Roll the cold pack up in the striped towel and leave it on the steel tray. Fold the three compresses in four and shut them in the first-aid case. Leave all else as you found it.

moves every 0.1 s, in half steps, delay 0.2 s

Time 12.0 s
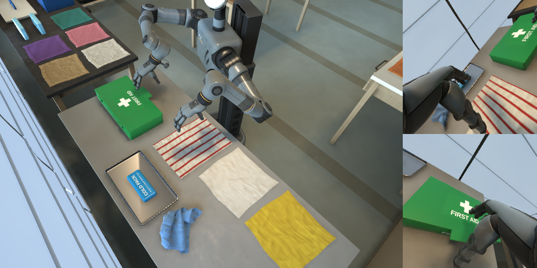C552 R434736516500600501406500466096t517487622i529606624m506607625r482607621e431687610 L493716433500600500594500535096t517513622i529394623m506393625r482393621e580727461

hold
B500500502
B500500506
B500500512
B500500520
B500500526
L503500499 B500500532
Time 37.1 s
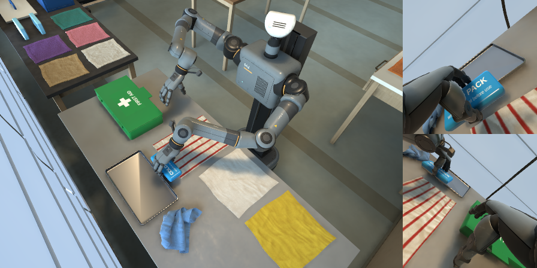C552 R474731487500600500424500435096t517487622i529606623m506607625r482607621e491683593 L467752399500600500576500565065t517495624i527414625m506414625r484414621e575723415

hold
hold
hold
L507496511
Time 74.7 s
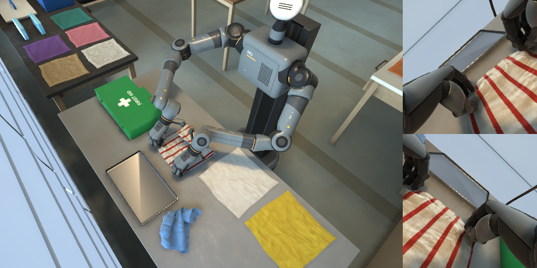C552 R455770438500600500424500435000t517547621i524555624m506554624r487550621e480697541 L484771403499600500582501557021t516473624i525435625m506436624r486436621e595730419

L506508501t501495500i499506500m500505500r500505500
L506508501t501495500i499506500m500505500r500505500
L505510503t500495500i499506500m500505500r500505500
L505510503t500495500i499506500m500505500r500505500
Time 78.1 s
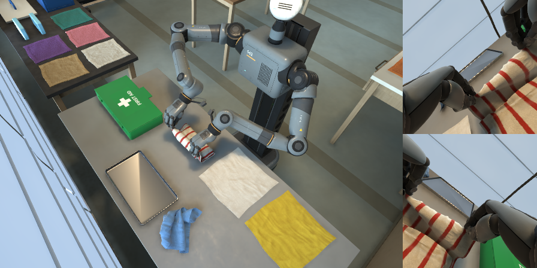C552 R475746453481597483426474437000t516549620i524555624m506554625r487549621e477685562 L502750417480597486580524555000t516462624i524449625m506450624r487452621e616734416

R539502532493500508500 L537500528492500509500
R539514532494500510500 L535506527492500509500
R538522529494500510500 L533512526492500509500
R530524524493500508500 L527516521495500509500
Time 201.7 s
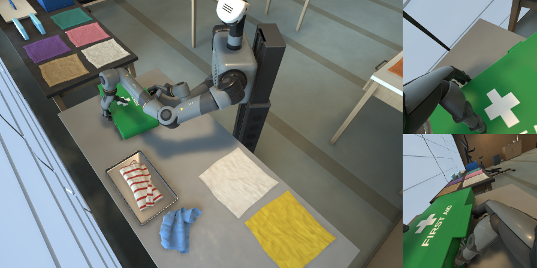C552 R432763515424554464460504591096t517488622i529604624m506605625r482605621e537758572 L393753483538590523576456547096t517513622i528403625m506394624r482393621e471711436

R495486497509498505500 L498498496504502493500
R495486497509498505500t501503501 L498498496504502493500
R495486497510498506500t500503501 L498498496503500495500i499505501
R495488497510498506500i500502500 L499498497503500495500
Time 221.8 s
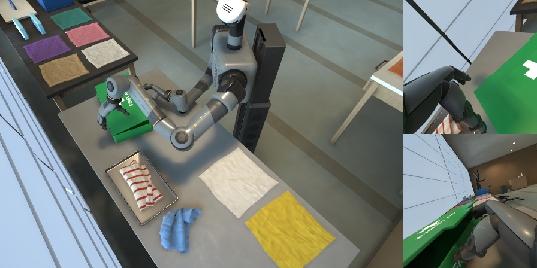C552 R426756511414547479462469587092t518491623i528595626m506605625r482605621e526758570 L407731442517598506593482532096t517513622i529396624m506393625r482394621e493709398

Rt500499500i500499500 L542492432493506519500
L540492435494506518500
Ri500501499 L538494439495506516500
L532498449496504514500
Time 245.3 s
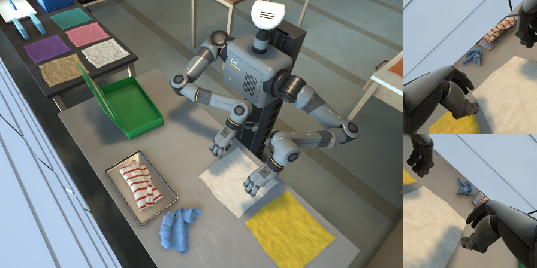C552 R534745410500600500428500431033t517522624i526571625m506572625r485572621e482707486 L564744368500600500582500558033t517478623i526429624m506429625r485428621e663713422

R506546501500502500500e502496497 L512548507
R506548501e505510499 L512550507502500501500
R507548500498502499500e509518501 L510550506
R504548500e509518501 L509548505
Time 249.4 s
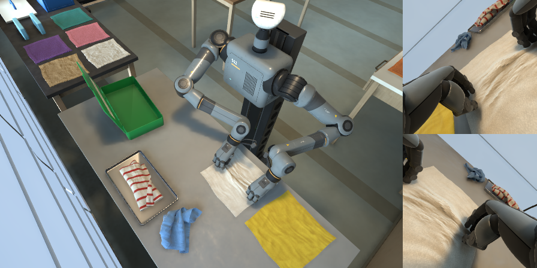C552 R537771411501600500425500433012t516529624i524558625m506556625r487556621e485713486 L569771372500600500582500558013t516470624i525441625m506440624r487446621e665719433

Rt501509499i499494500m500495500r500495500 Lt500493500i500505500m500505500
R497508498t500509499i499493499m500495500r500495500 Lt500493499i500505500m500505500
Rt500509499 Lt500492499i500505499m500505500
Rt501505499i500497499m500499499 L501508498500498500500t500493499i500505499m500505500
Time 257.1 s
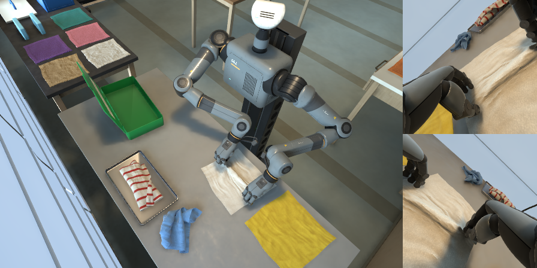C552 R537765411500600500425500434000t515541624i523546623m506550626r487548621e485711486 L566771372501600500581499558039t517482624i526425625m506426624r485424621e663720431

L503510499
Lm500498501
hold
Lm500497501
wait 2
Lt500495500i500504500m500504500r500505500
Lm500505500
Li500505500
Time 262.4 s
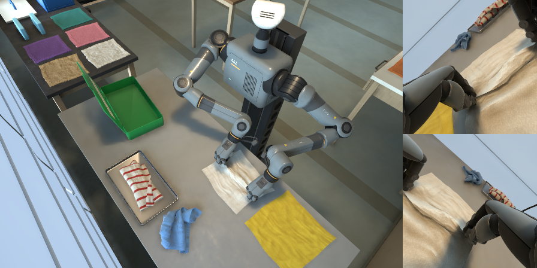C552 R537765411500600500425500434000t515541624i523546623m506550626r487548621e485711486 L567771372501600500581499558000t516463624i524451624m506453624r487452621e663720431

R498480499 L501482498499500502500
R497474498 L500472500
R496468500 L502464501
R494460499e491476495 L500458500
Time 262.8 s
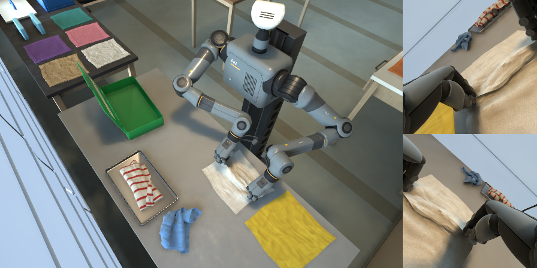C552 R536761410500600500425500434000t515541624i523546623m506550626r487548621e484710486 L567768372500600500581500558000t516463624i524451624m506453624r487452621e664719431

R492454498e486458492 L500452500
R489446496e483438490 L498446499
R485438494e482426492 L497442498
R481440493e482440499 L489438496
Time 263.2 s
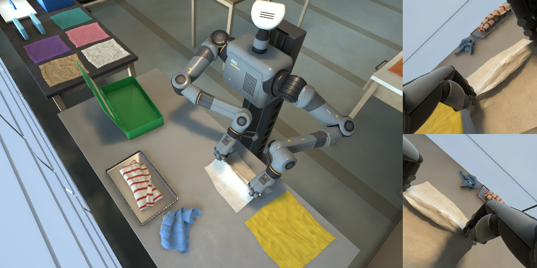C552 R534751410500600500425500434000t515541624i523546623m506550626r487548621e481702484 L567758371500600500581500558000t516463624i524451624m506453624r487452621e665716430

R477444491 L482436492
R475456492 L476440490
R470466492 L471448490
R464474495 L468462491
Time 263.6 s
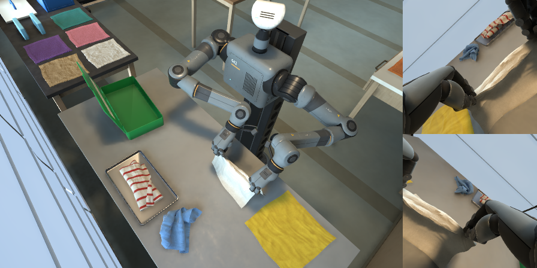C552 R530739408500600500425500434000t515541624i523546623m506550626r487548621e478692484 L563744370500600500581500559000t516463624i524451624m506453624r487452621e663714423

R454478499 L465472493
R449482505500498500500 L457478498e477480456
R442484508 L448480502e471474451
R436486511 L440484507499502502500e468470449
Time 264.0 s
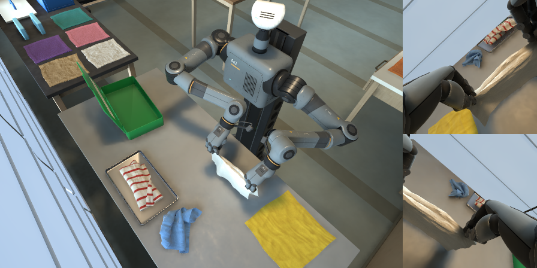C552 R521734407500600500426500433000t515541623i523546623m506550626r487548621e474690489 L555737369500600500581500559000t516463624i524451624m506453624r487452621e658710413

R435488513 L436486511
R438492515t508530485 L434490514502500501500
R440494516e473490542 L433492516
R443498518 L437494516
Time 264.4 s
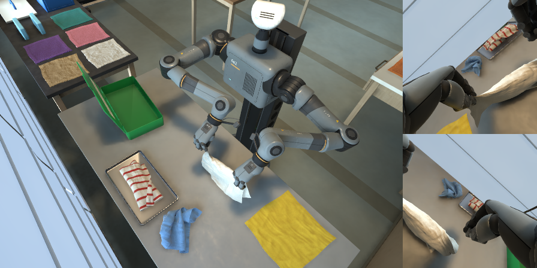C552 R509732409500600500426500433000t514543623i523547624m506549626r487548621e467689498 L543734370500600500581500558000t516463624i524451624m506453624r487452621e649703401

R446498517t503499501i500504501m500502499r500504500 L443496518
R448500518t503498501 L445500519
R449500519t503500500 L444500520
R450500522t502510496i500496498m500497498e485510542 L445500523
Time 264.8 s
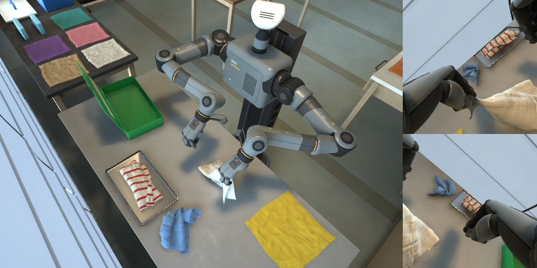C552 R495731414500600500426500433000t515541624i524550625m506551625r487550621e462688507 L528733374500600500581500559000t516463624i524451624m506453624r487452621e639699393

R449500523t502511496i500495498 L446500524
R448502525t502508497i500497498 L446498524
R448500525t502502499i500500499m500499499 L445498526
R450500526 L446500529
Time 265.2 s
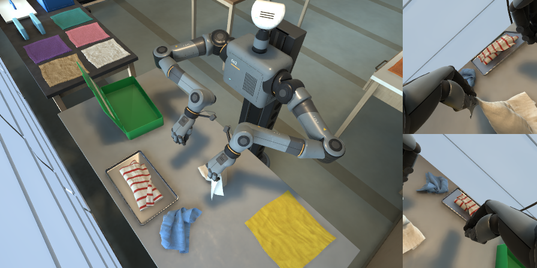C552 R484732419500600500426500433000t515542623i524551624m506551625r487552621e459689517 L516733379500600500581500559000t516463624i524451624m506453624r487452621e626704387

R451500529t501502499i500499500 L447500531
R450502531 L449500532
R451502532 L450500533
R456502532 L453500533
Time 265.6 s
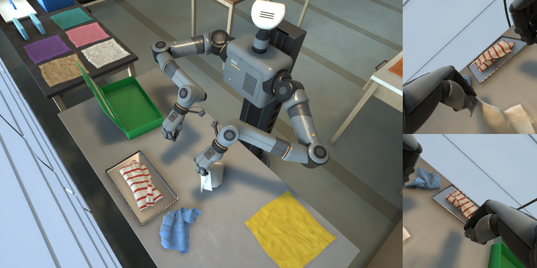C552 R474732424500600500426500433000t515542623i524552624m506552625r487552621e456689527 L506733385500600500581500559000t516463624i524451624m506453624r487452621e612709385

R459500530e496486542 L457500530
R463500527 L463502527
R470500524 L468502523
R477500519 L474500520
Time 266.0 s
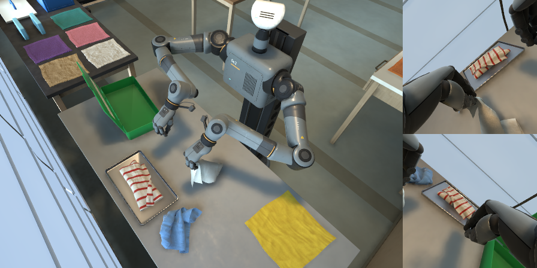C552 R464732430500600500426500433000t515541623i524551624m506552625r487552621e456687536 L496733392500600500581500558000t516463624i524451624m506453624r487452621e600712385

R482500515 L481500517
R488500509 L488500512
R494500506 L494500506
R498500503
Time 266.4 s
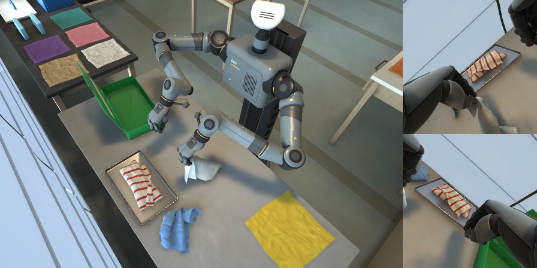C552 R459732434500600500426500433000t515541623i524551624m506552625r487552621e456687541 L490734396500600500581500559000t516463624i524451624m506453624r487452621e595713386

hold
R500500500
hold
hold
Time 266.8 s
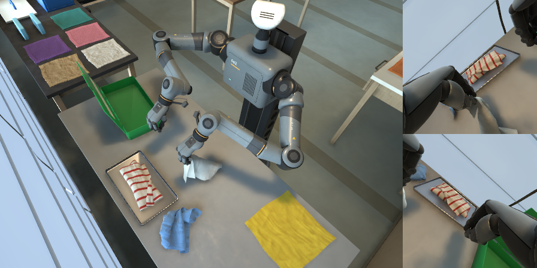C552 R459732435500600500426500433000t515541623i524551624m506552625r487552621e456687541 L490734396499600500581500558000t516463624i524451624m506453624r487452621e594713386

hold
R503500499t501501500i500501500m500500499r500501500 L502500497
R508500498t501491501i501510502m500510501r499510501 L505500491
R515502497500502500500t501478501i502523502m500518501r498518501 L510500483
R523502497t501473500i502525500m500521500r498527500 L516500477
R530504497i502518499m500520500r498520499 L524498468
R536504493500502500500i501510498r499510499 L529498462
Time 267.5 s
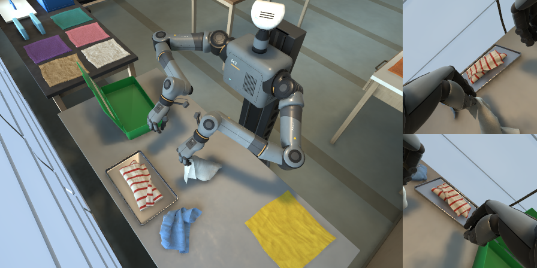C552 R462733434500600500425500434029t516524624i526571626m506567625r485569622e456687540 L492734393500600500581500559000t516463624i524451624m506453624r487452621e597713385

R542506492500504500500t500496500m500507500r500503499 L534498457
R545508491i500501500 L538500455
R547508491500502500500r500501500 L540500456
R547506491500504500500t500501500 L542500460
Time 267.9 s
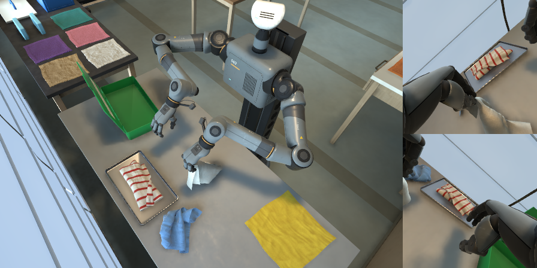C552 R469734433500600500424500435051t516513623i527580624m506580625r485579621e456689535 L498733385499600500581500558000t516463624i524451624m506453624r487452621e607711385

R546508490 L544498461498502499500
R546508490500502500500 L546500462
R545508487500502500500e505504464 L546500465
R545510487498504499500 L550500467
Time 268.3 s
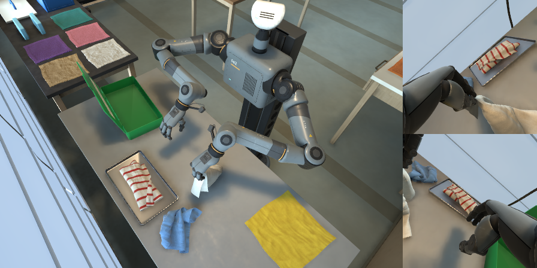C552 R479735431500600500423500437050t516513623i527580625m506580625r484580621e457692528 L508733376500600500582500558000t516463624i524451624m506453624r487452621e618707386

R544510489497504498500 L551500468e556468512
R544510489495504497500 L554500471
R542512488493502496500 L555500474
R542512488496502495500 L555500474501498498500
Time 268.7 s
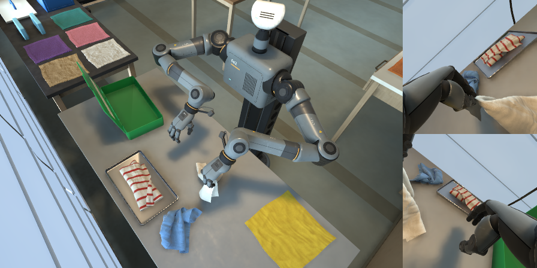C552 R489737428501600498421500439050t516514623i527580625m506580625r484580621e458694521 L519733368499600500582501558000t516463624i524451624m506453624r487452621e630701389

R543512486496504495500 L555500477
R541514485493504496500 L554500479
R541514485493502496500 L556500480
R541514485495502497500e514510469 L558500483
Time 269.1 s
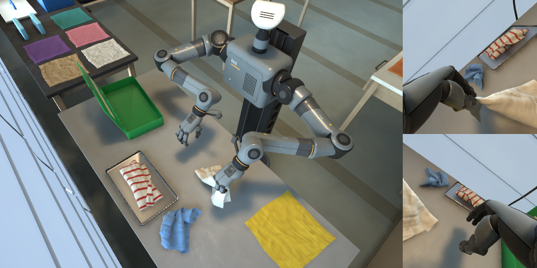C552 R498740425504600494419500441050t516514623i527580625m506580625r484580621e461698515 L531733363500600500581500558000t516463624i524451624m506453624r487452621e641695394

R542514483495504497500 L559500486
R542514483495504497500 L559500486
R540514484496504495500 L555500488
R534512485496502495500 L549500492
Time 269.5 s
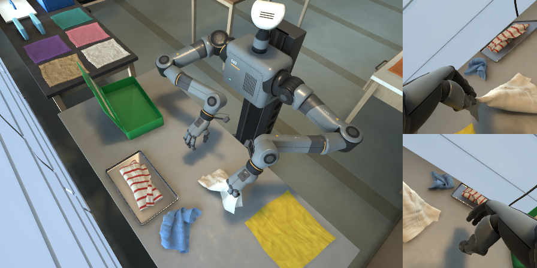C552 R509744421507599489418499443050t516514623i527580625m506580625r484580621e464701508 L545733359500600500581500558000t516463624i524451624m506453624r487452621e651697401

R528510488495502497500 L541500494
R521508492 L533500496
R513506494498500499500 L523498497
R507504495 L513498498
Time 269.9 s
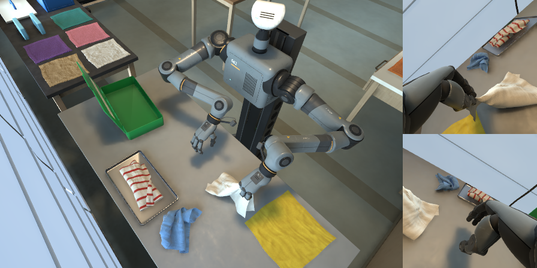C552 R515746418509599486417500445050t516514623i527580625m506580625r484580621e467704503 L553733358500600500581500558000t516463624i524451624m506453624r487452621e656702407

R504502498 L504500500
hold
hold
L500500500
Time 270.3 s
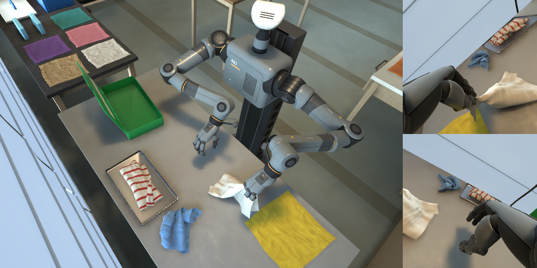C552 R516746417509599486417500444050t516514623i527580625m506580625r484580621e468705502 L556733358500600500581500558000t516463624i524451624m506453624r487452621e657703409

hold
hold
hold
R496500502498500499500 L499496502499500502500
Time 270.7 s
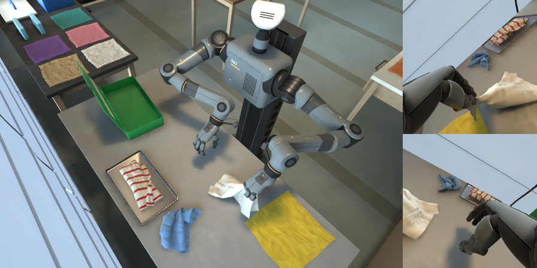C552 R516746417509599486417500444050t516514623i527580625m506580625r484580621e468705502 L556733358500600500581500558000t516463624i524451624m506453624r487452621e657703408

R493500505497500498500 L495492504
R485500510496500495500 L490484506498500503500
R478500515494498494500 L484478507495500504500
R471500518490496494500e478496550 L478470510494500506500
R467500520488496493500 L472464512495500509500
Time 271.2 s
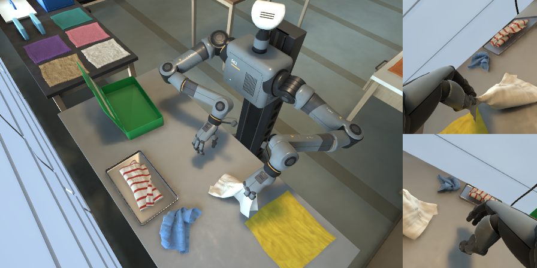C552 R514746418512598483417500444050t516514623i527580625m506580625r484580621e465706508 L555731358498600499581502558000t516463624i524451624m506453624r487452621e656703408

R464500523489498491500 L470460515494500510500
R464500523487496490500 L469462517494500510500
R465500521487496490500 L467462517493500508500
R464502518487496490500 L466464519493500508500
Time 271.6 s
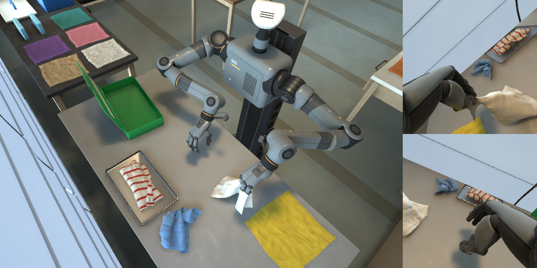C552 R507746422518595475418500442050t516514623i527580625m506580625r484580621e461706522 L548723361492600494581510558000t516463624i524451624m506453624r487452621e654702406

R466502515487496490500 L466464522495500509500
R470500512487496490500 L466466522495500509500e489478484
R473500510487496490500 L465466524495500509500
R474500508485496489500e500494551 L464468525496500507500
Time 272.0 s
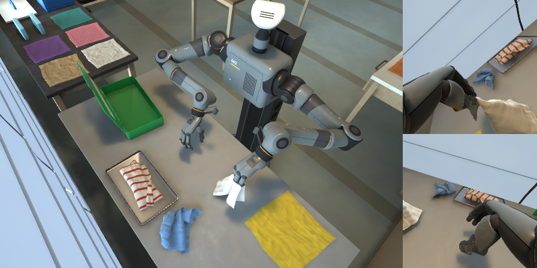C552 R500746426526591467420500439050t516514623i527580625m506580625r484580621e459706536 L541715365486598490580517557000t516463624i524451624m506453624r487452621e652698402

R476502505485498489500 L463468527496500507500
R477504503487500490500 L462470529495500509500
R478504501487500490500 L464472530495500509500
R481504501487500490500 L464472530494500506500
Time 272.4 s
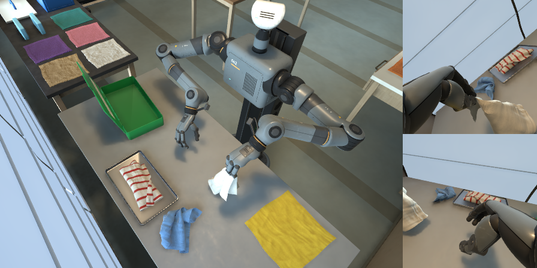C552 R495746427533585459422500438050t516514623i527580625m506580625r484580621e460706546 L532708370481597486579524557000t516463624i524451624m506453624r487452621e648692398

R483504502485500489500 L464474530494500506500
R483506502487500487500 L461476531495500509500
R481506501488500488500 L463476532496500507500e483418497
R484506500487500490500 L465478533496500507500e486384512
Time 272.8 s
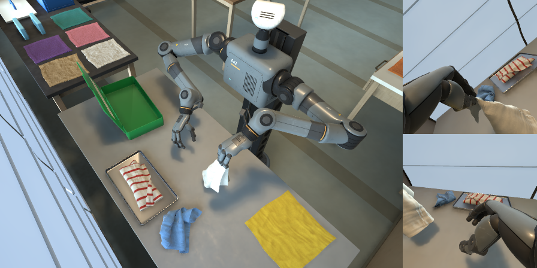C552 R491747427540577451422500437050t516514623i527580625m506580625r484580621e462708553 L524702377476595482577530556000t516463624i524451624m506453624r487452621e644682395

R486506501487500490500 L466482534e480380523
R487508502487500490500 L467484532497502505500e473398526
R491506499489500491500 L473484526e477424524
R494506499492502493500 L479490520498500503500e478446517
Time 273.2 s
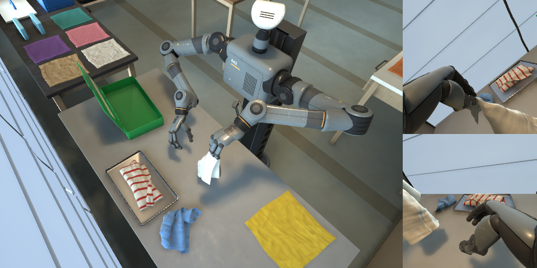C552 R488748427546568443422501437050t516514623i527580625m506580625r484580621e464711557 L515697384471593479576536554000t516463624i524451624m506453624r487452621e639657399

R498504499495502497500 L486494512
L492496509
R500500500498500499500
hold
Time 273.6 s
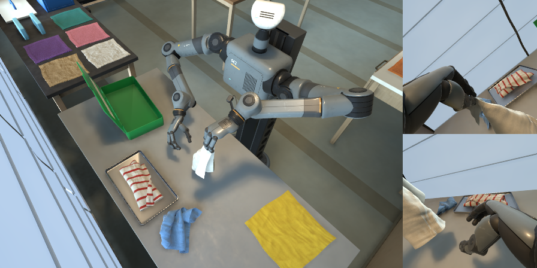C552 R487749426548564440422500438050t516514623i527580625m506580625r484580621e465713559 L512695387470593478575538554000t516463624i524451624m506453624r487452621e635648402

hold
hold
hold
hold
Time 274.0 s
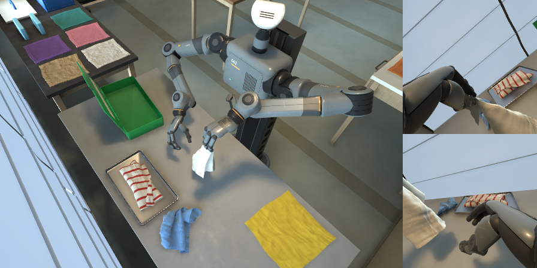C552 R487749426548564440422500438050t516514623i527580625m506580625r484580621e466714559 L512695388470593478575538554000t516463624i524451624m506453624r487452621e635648402

hold
hold
hold
hold
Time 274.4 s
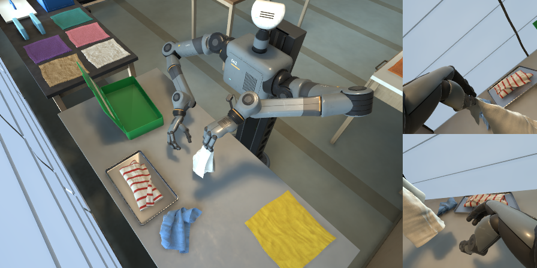C552 R487749426548564440422500438050t516514623i527580625m506580625r484580621e466714559 L512695388470593478575538554000t516463624i524451624m506453624r487452621e635648402

hold
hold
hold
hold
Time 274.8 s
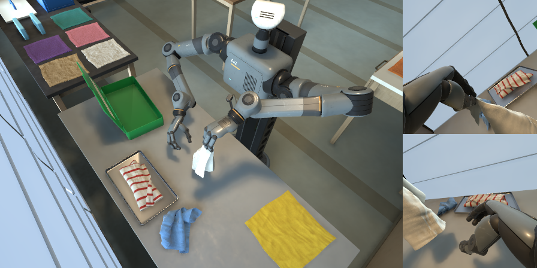C552 R487749426548564440422500438050t516514623i527580625m506580625r484580621e466714559 L512695388470593478575538554000t516463624i524451624m506453624r487452621e635648402

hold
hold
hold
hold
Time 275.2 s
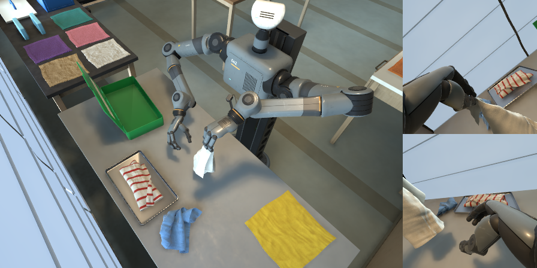C552 R487749426548564440422500438050t516514623i527580625m506580625r484580621e466714559 L512695388470593478575538554000t516463624i524451624m506453624r487452621e635648402

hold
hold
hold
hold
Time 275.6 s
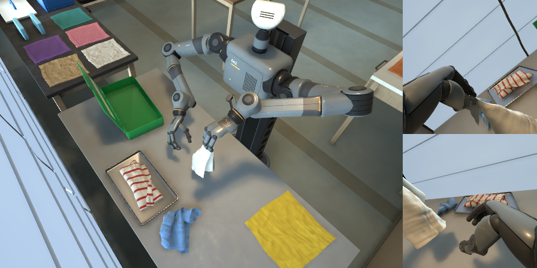C552 R487749426548564440422500438050t516514623i527580625m506580625r484580621e466714559 L512695388470593478575538554000t516463624i524451624m506453624r487452621e635648402

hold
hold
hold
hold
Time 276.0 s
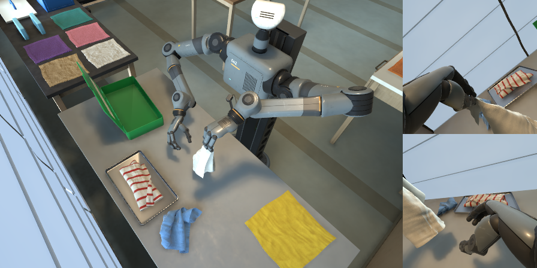C552 R487749426548564440422500438050t516514623i527580625m506580625r484580621e466714559 L512695388470593478575538554000t516463624i524451624m506453624r487452621e635648402

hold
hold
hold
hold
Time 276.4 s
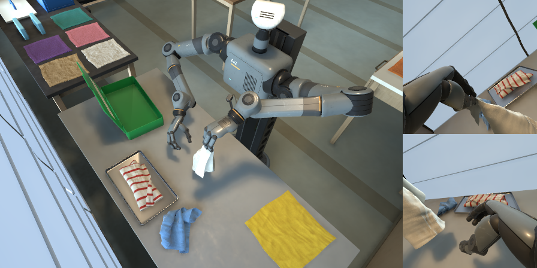C552 R487749426548564440422500438050t516514623i527580625m506580625r484580621e466714559 L512695388470593478575538554000t516463624i524451624m506453624r487452621e635648402

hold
R501494498498500499500t500495500i500505500m500505500r500505500
R505488496497500498500t500494500i501506500m500506500r499506500
R511480493493500496500
R516472489489502491500
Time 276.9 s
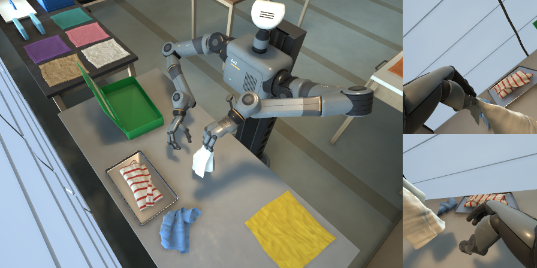C552 R487748426548563439422500438054t516512623i527582625m506583625r484583621e466714559 L512695388470593478575538554000t516463624i524451624m506453624r487452621e635648402

R518470485487504490500
R522474483485504489500e512528491
R524478479485502489500e514534488
R523484476485502489500e520542486
